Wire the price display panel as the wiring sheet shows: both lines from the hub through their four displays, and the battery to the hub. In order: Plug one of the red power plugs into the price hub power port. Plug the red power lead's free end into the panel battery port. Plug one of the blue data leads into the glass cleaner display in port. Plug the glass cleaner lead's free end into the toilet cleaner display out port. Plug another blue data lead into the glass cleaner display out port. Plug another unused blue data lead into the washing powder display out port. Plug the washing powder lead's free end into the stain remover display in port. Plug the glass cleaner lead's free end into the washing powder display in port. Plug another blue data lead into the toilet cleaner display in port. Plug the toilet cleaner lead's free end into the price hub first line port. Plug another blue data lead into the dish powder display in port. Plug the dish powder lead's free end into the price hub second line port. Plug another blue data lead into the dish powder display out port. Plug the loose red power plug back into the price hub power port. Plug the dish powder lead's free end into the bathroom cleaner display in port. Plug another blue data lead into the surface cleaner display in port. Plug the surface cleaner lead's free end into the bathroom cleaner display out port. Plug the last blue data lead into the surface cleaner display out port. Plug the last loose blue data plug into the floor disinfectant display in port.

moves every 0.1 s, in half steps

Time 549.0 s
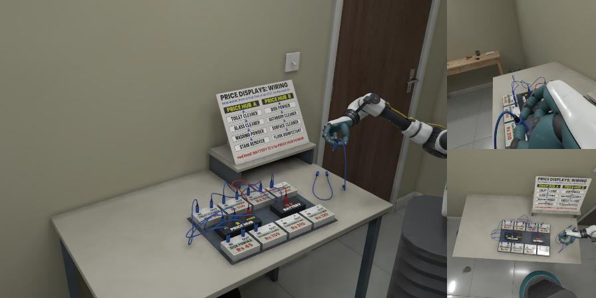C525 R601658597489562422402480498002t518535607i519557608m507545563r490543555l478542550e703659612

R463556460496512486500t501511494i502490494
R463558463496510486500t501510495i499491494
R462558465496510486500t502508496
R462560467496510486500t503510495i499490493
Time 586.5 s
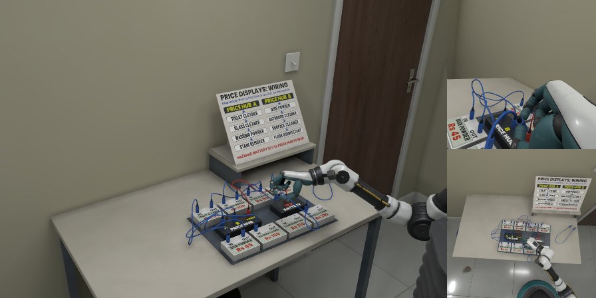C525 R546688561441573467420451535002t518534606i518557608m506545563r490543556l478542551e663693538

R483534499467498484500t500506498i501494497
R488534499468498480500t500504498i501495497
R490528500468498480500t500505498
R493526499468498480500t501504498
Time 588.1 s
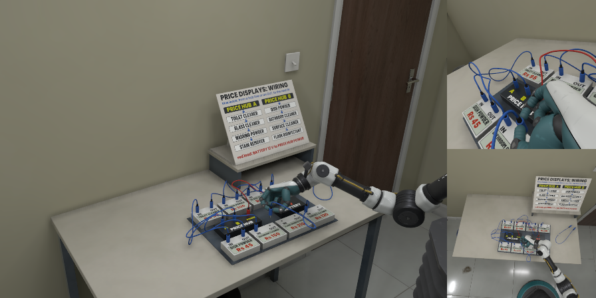C525 R543702560462563432412496547002t518534606i519557608m506545563r490543556l478542551e654687546

R503516492498498496500
R502522494
R501520498
R500516497
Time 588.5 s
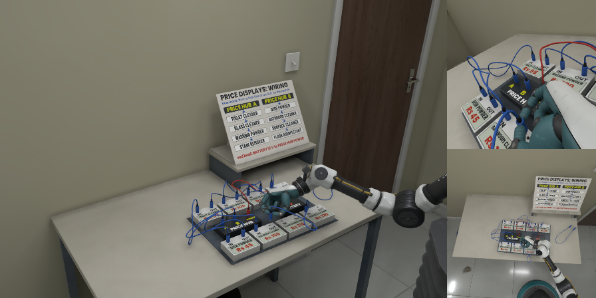C525 R543706559464563431411498546002t518534606i519557608m506545563r490543556l478542551e654687545

R502512497
R502508497
R501506498
R501506498
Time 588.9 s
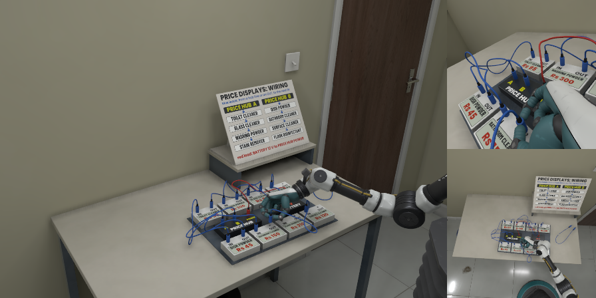C525 R543709559464563431411498546002t518534606i519557608m506545563r490543556l478542551e654687545

R501504498
hold
hold
R502498497
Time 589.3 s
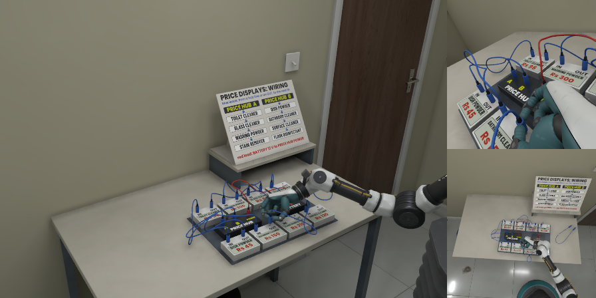C525 R543710559463563431411498546002t518534606i519557608m506545563r490543556l478542551e654687545

hold
hold
R501496498509500495500
R503496500517502491500t500508496i501492495m500500501r500500501
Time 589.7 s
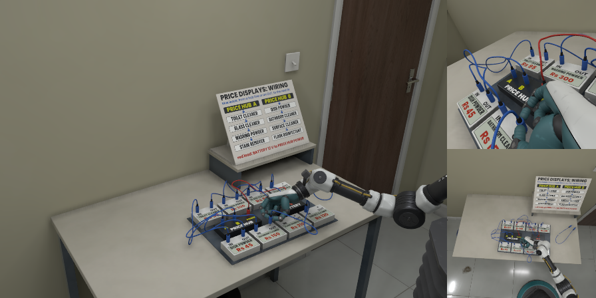C525 R543710559464565433411499546002t518534606i519557608m506545563r490543556l478542551e654687544

R501498498519502489500t500512494i502489493
R502502497517500491500t501512494
R502506497512500494500t501514493i503486492m500500499
R504512498t502517491i504484490r500500499
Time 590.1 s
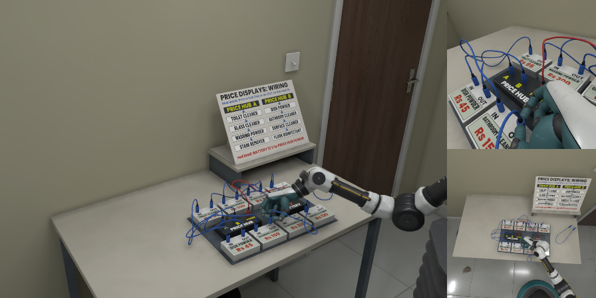C525 R543710560468574441411498546002t518534606i518557607m506545563r490543557l478542551e652687541

R504518498t502519489i504482488
R504524498t502522487i504480486
R504526498t502524485i505478484
R504530498t502526483i505476482
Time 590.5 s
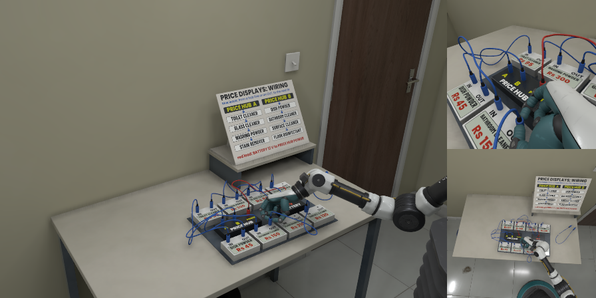C525 R543712560467574442412497547002t519534606i519557607m506545563r490543556l478542551e652687541

R505526497
R505518497t502526482
hold
hold
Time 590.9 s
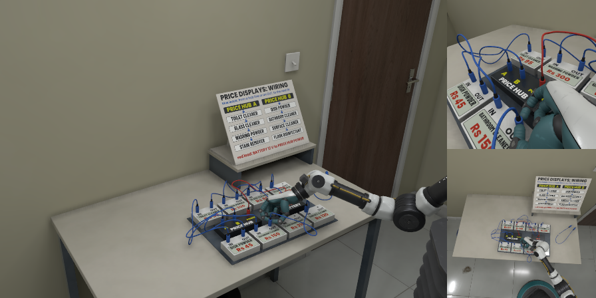C525 R543714560467574442412497547001t519535606i519557607m506545563r490543556l478542551e652687541

R504516495
R502516494
R502508494
R502502494
R501496496
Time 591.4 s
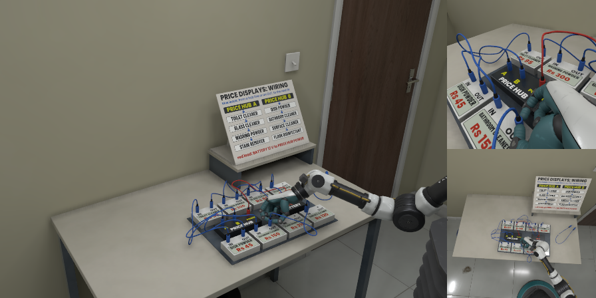C525 R543714560468575442412498547001t519535607i519557608m506545563r490543556l478542551e652687541

R501494496
hold
R502494494t502521486i504481486
Rt500508496i501493496
Rt500499500i500501500
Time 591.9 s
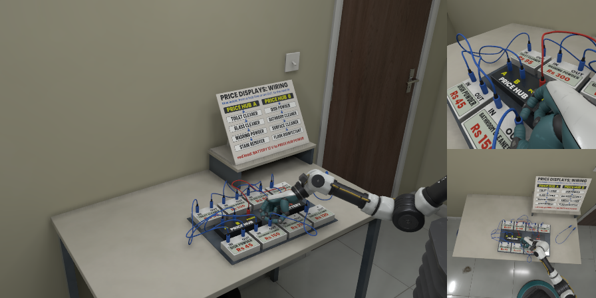C525 R543713560468575442412499547001t518535607i518557608m506545563r490543556l478542551e652687541

Rt500496500i500503500
Rt501494501i500505500
Rt500493500i499507499m500499505r500500503l500498504
Rt500497499m500499506r500499504l500499503
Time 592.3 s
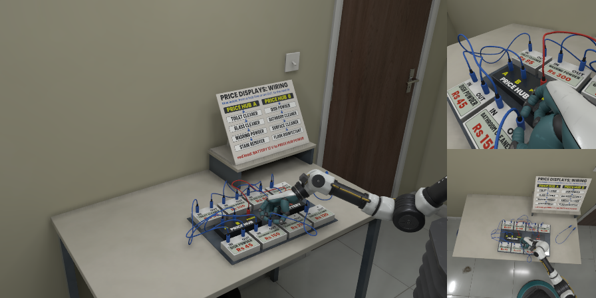C525 R543713560468575442411499547007t518531607i518561608m506545563r490543556l478542551e652687541

Rt499500499i499502500m500500506r500498507l501498506
R500494500m500500506r500499504l500500503
R503488505i500499500m500500505r499501503l500500503
R509478512m500500504r500500502l500500502
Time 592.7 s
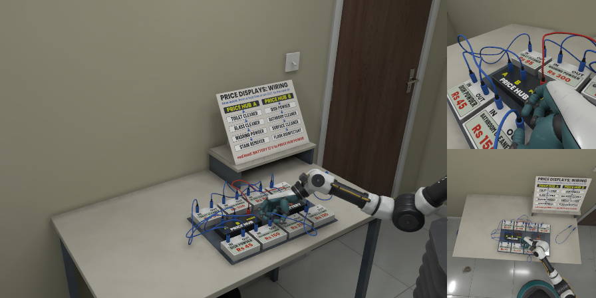C525 R543712560468575442411499547010t517529606i517565608m506544572r490541563l478540557e652687541

R514466518r500500502
R515460522
R510470516r500499501l501500501
Rr500499501
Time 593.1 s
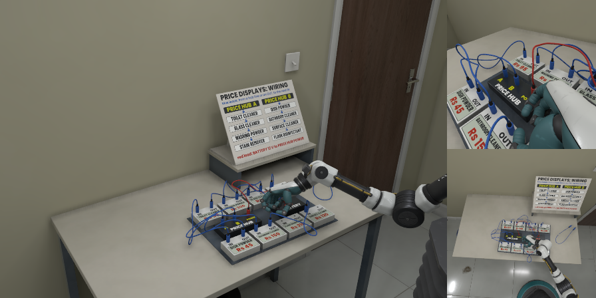C525 R546706565468575442412498547009t517530606i518564608m506544574r490541565l478540559e654686545

Rl500499501
Rr500500501l500499501
hold
R506486502
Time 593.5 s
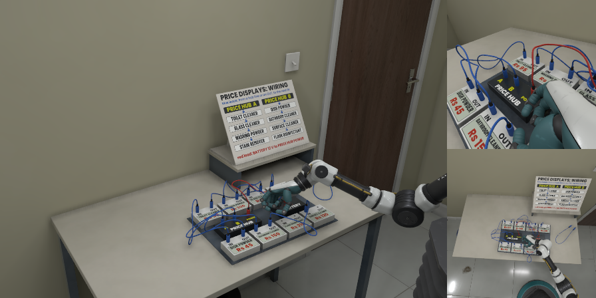C525 R546706565468575442411499547009t517530606i518564608m506544574r490540566l478539560e653686545

R511466511501498498500
R522448527506498499500
R536440548511498499500
R549448564517498495500
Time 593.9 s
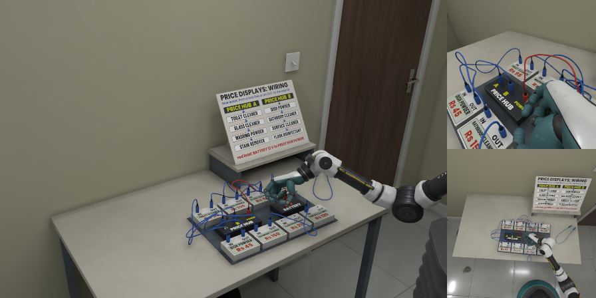C525 R549699569469576443411498546009t517530606i518564608m506544574r490541566l479539560e656684552

R557462573522498492500
R560478575525496491500
R559488577525494491500
R561494578525494491500
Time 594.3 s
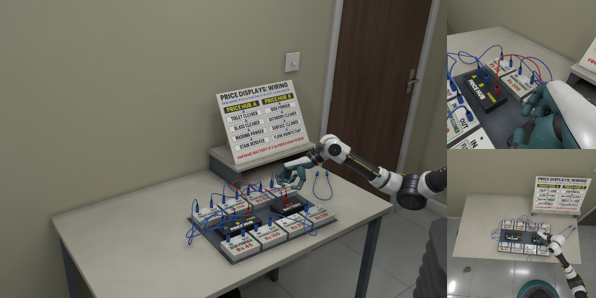C525 R562693587475587457410495543009t517530606i518564608m506544574r490541566l479539560e664680564

R561498578527494491500
R559500577527494491500
R559500580527494491500
R561502578526492490500
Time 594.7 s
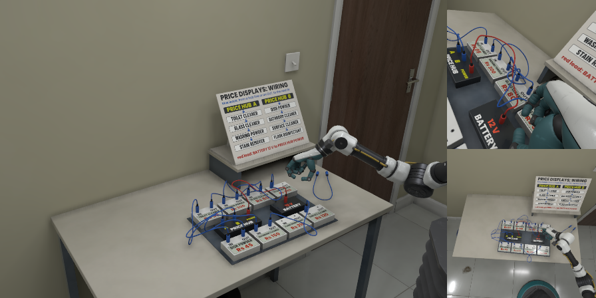C525 R575694605483595474408493538009t517530606i518564608m506544574r490541566l479539560e674674574

R559500577526492490500
R558500579526492490500
R558500579526492490500
R559500577526492490500
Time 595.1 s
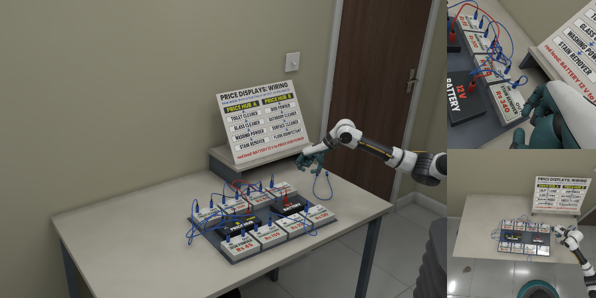C525 R587695622491599491405494531009t517530606i518564608m506544574r490541566l479539560e682667581

R559498580526492490500
R558498579526492490500
R558498579526492490500
R558500579526492490500
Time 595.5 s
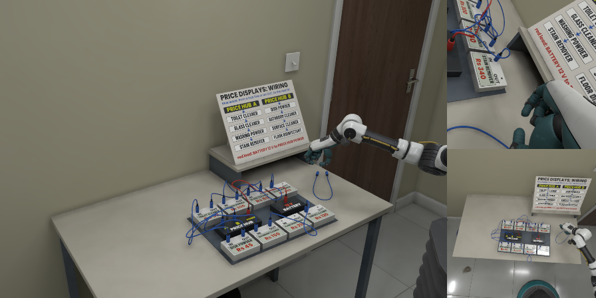C525 R598696638497600507403496525009t517530606i518564608m506544574r490541566l479539560e689660586

R559502580526492490500
R558508579523494490500
R558514579522494492500
R552526569521496493500
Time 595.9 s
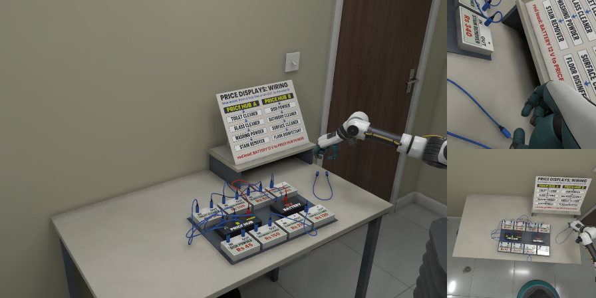C525 R611698658504597525402499518009t517530606i518564608m506544574r490541566l479539560e692656589

R547538560518498494500
R535548543514498496500
R521548525
R508536509504500498500
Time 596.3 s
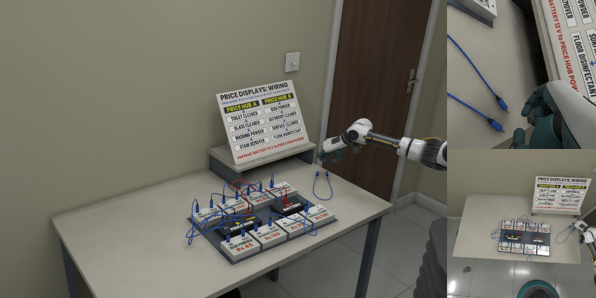C525 R619708669506594534401500517009t517530606i518564608m506544574r490541566l479539560e690658587

R503514500
hold
hold
hold
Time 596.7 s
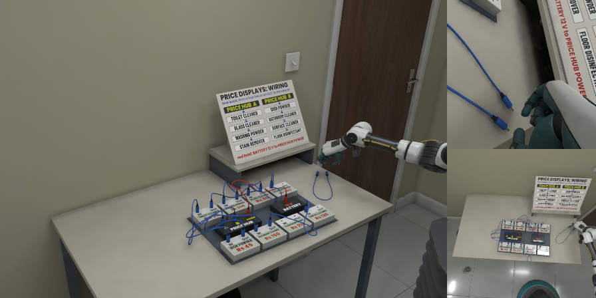C525 R619710669507594535401501517009t517530606i518564608m506544574r490541566l479539560e689659587

hold
hold
hold
R502494497
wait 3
R501500496508500499500
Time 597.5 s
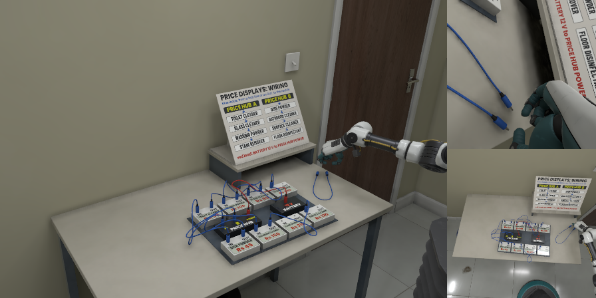C525 R619710669507594535401501517009t517530606i518564608m506544574r490541566l479539560e689659587

R501506496517498498500
R502512494522498497500
R502514494525498497500
R502516494527498498500
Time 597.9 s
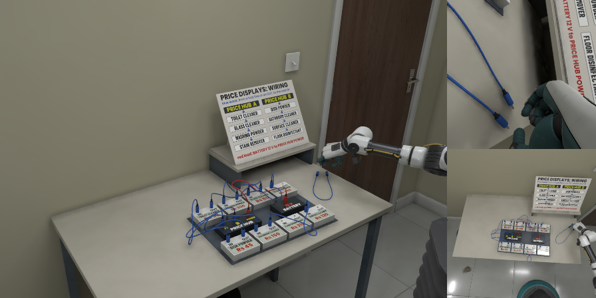C525 R619712669508587548401500516009t517530606i518564608m506544574r490541566l479539560e693662585

R501518496525498497500
R501520496524498496500
R499522494521498496500
R502526494514498498500
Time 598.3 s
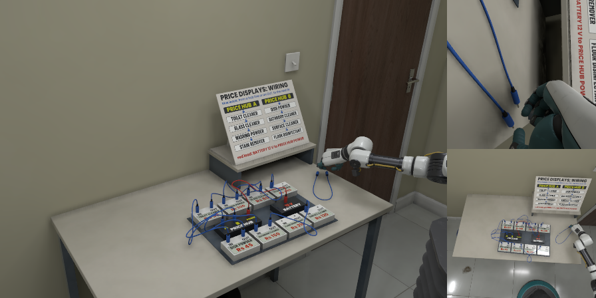C525 R619716670509579560401500515009t517530606i518564608m506544574r490541566l479539560e694668581

R501526496
R502522497
R504514498
R507508498
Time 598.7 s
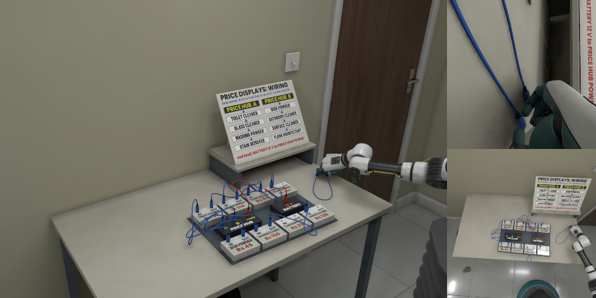C525 R620722670509576564401500514009t517530606i518564608m506544574r490541566l479539560e693671578

R507506495
hold
hold
hold
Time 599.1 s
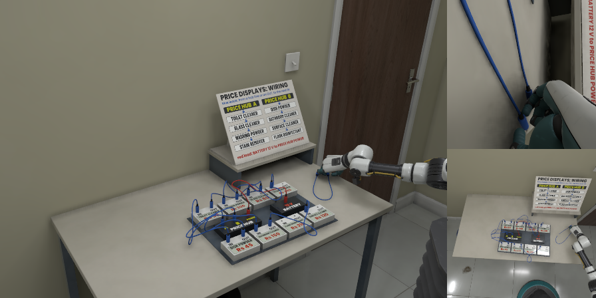C525 R620723669509576564401500514009t517530606i518564608m506544574r490541566l479539560e693671578

Rt501505500i501495500
hold
R501500498
Rt500502500i500495500
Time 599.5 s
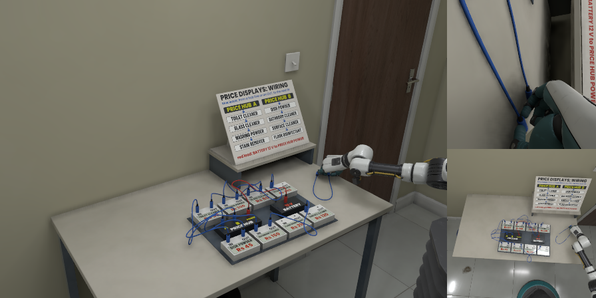C525 R620723669509576564401500514003t518534606i518561608m506544574r490541566l479539560e693671578

Ri500495500
Rt500498499i500499499
R502500497t501503497i501496497m500500498r500500498l500501498
Rt501508495i501492495m500500497r500500497l501500497
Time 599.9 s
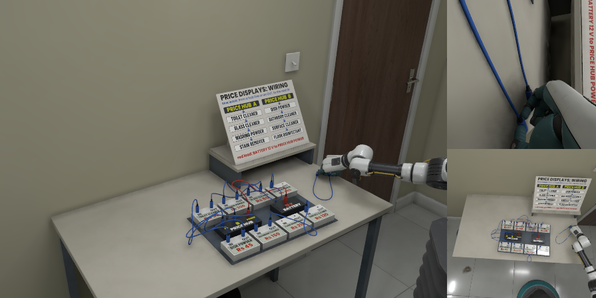C525 R620723669509576564401500514002t518534605i518558607m506544573r490541566l478539559e693671578

R502494497t501509496m500500497r500500497l501501497
R501486496t501510496i502490496m500500497r500500497l501501497
R500474497t501509496i502491496m500500497r500500497
R500462497t501505498i501494498m500500497r500500497l500500498
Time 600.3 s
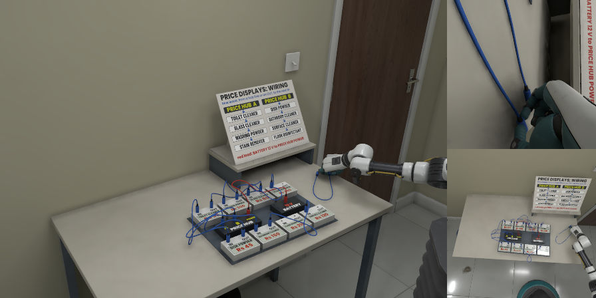C525 R620721669509577564401500514001t518534606i519558607m506544569r490541562l479540556e694671579

R501452498t500504498i500496498m500500497r500500497l500500498
R502444497m500500497l500500498
R501448498m500500497r500501497l500501498
Rm500500497l500501498
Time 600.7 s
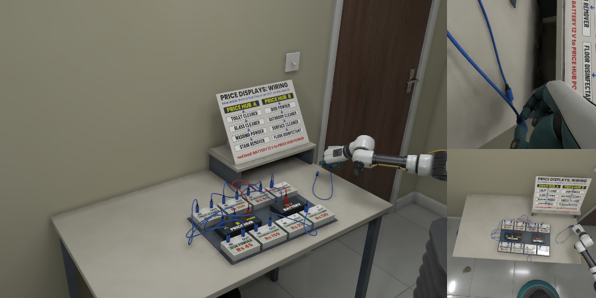C525 R620712669509576564401500514002t518534606i518558608m506544565r490541558l479541553e699665582

R500490497
Rm500501498r499501499l500501499
hold
R501492496
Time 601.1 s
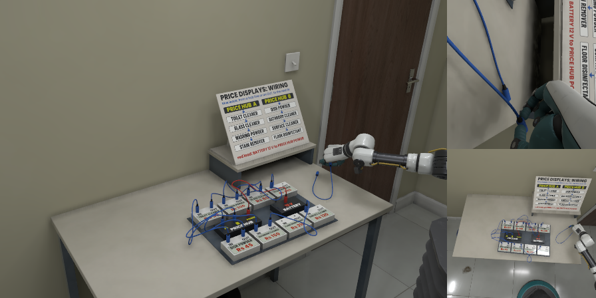C525 R620711669509577564401500514002t518534606i518558608m506545563r490542557l478542551e699665583

R492476491498502503500
R481456482494502508500
R463442463489504514500
R449440445481506518500
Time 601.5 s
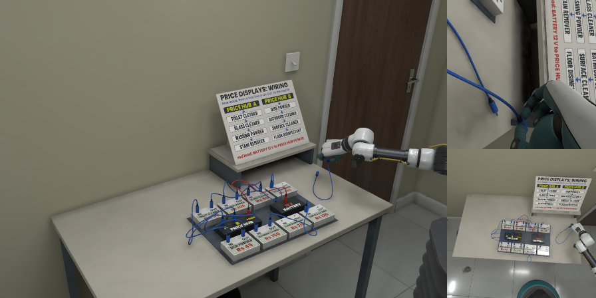C525 R614703664505581559402494517002t518534606i518558608m506545563r490542557l478542551e700662584

R442448431474508520500
R441454426471510521500
R445460421472512519500
R448462418471512518500
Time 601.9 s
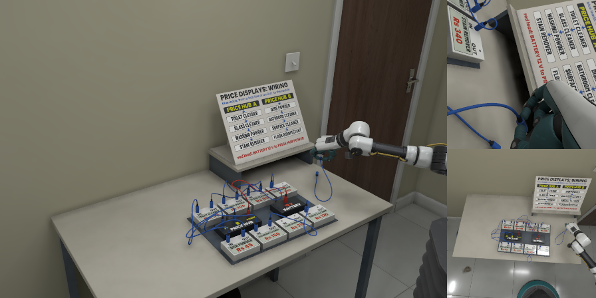C525 R602694648496591542405484526002t517534606i518558608m506545563r490542557l478542551e698662585

R453464414469514516500
R458466414469516514500t501505498i501494497r500501499
R464466413469516511500t501504498i501496497
R470464415470518509500
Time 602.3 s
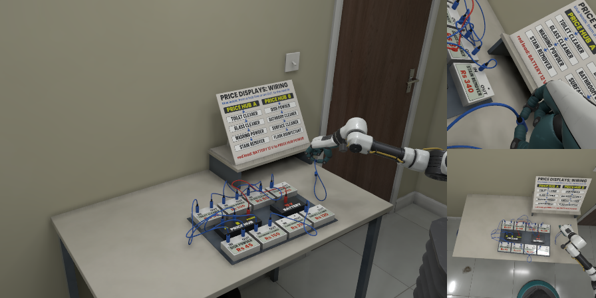C525 R595689632492597524410482539002t518534606i518558607m506545562r490543556l478542551e693666583

R476464415470520509500t500505498i501495497
R482466420471524508500t500505498i501495498
R489466423473526505500t500506497i501494497
R494468427476526504500t501507497i502493497
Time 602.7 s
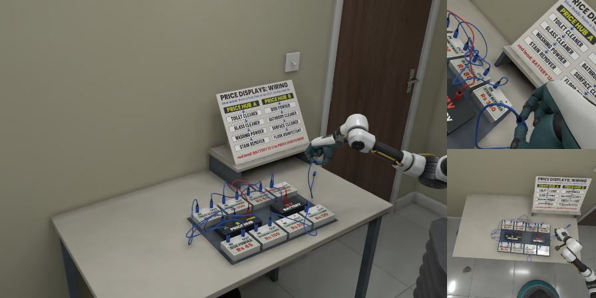C525 R590682615488599505419487557002t518534606i519558607m506545562r490543556l478542551e687671579

R502472433478528505500t501508496i502492495
R507478439479530504500t501510496i501491495
R511482447480530502500t501511495i501490494
R514488453482532504500
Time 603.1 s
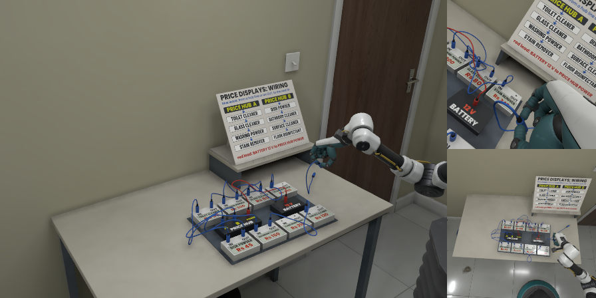C525 R592678601484598492435495576002t518535606i519557608m506545562r490543556l478542551e682676574

R517494460483532505500t501510495i502490495
R516502464485532506500t501511494i502489494
R514510470487532507500t501510495i501490495
R511516473487532510500t501506497i500493496l500500499
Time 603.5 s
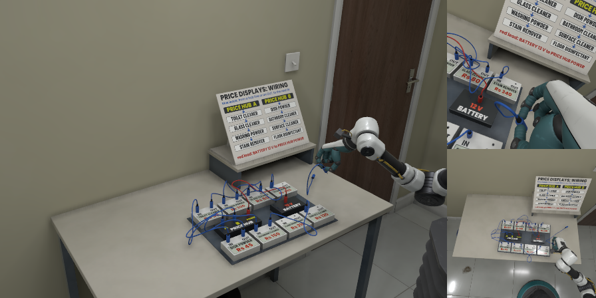C525 R595679594476596487455501589002t518535606i519557608m506545562r490543556l478542551e681681568

R506524479489532514500t501505498i499495497
R502530484491530518500
R499536489491528521500
R495540491493526522500
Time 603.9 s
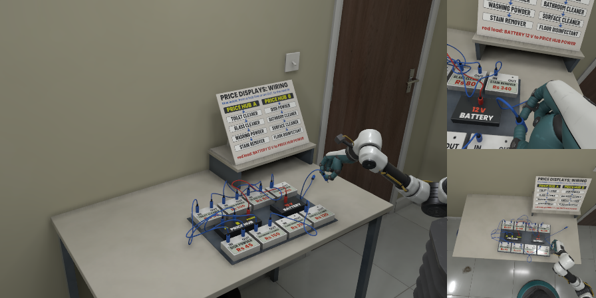C525 R594686591460591486475503597002t518534607i519557608m506545562r490543556l478542550e684687561

R492544494495524526500
R491544495498522529500
R492542497501520531500
R492538497502518532500
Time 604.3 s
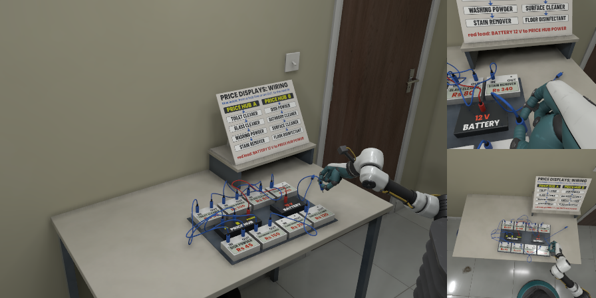C525 R592695591441580493490501599002t518534607i519557608m506545562r490543556l478542550e691693550

R495534496504512534500t500507497i501494497
R498530496506508531500t500506497
R499522494506506525500
R499516494505504519500i501495497
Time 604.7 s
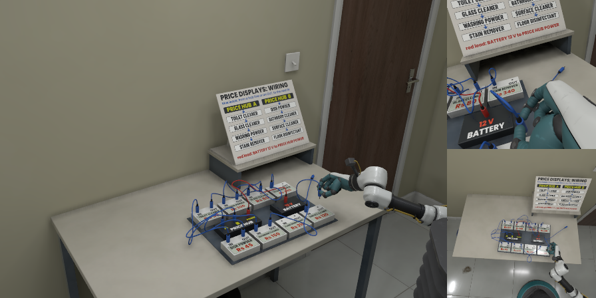C525 R591700591426567499496496600002t518534606i519557608m506545562r490543556l478542550e699696542

R499506494504502511500
R500502497502500504500
hold
hold
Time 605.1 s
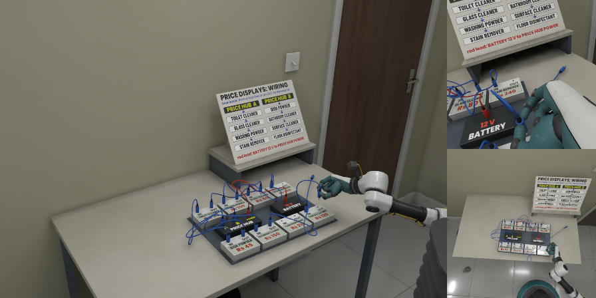C525 R590701591424564500496495600002t518534606i519557608m506545562r490543556l478542550e701696540

R500496497
R500498497502500501500
R498500499505500507500
R499506502507500508500
R500510500507498508500
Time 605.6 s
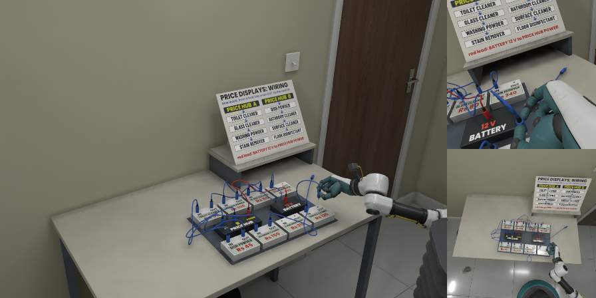C525 R590702591422562502496493600002t518534606i519557608m506545562r490543556l478542550e702696540

R500514500507498508500
R498520499
R500522497
R500518497502500501500
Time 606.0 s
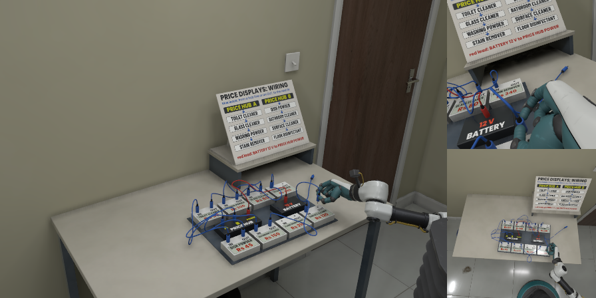C525 R590705591419559503496489599002t518534606i519557608m506545562r490543556l478542550e704696538

R500514497
R498510499
R500506500
R500506500
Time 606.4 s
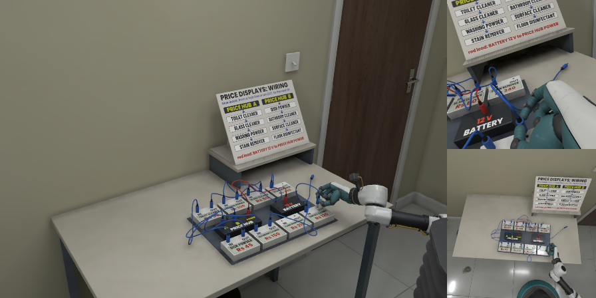C525 R590709592419559504496489599002t518534606i519557608m506545562r490543556l478542550e704697537

R500504497
R500504497i501494497
Rt501507497i501493496
Rt501508496i501492495
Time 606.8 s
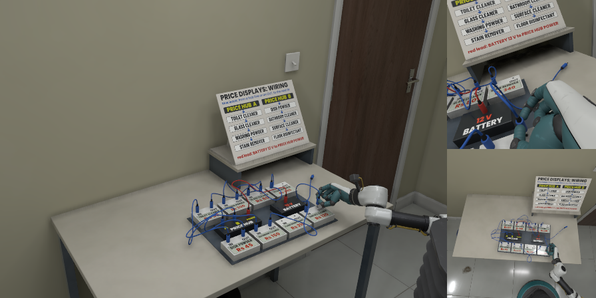C525 R590709591419558504496488599002t518534606i519557608m506545562r490543556l478542550e704697537

Rt501510496i502491495
Rt501511495i502490495
Rt501516491i503486491m500500501r500500501l501500501
Rt502523485i504478484
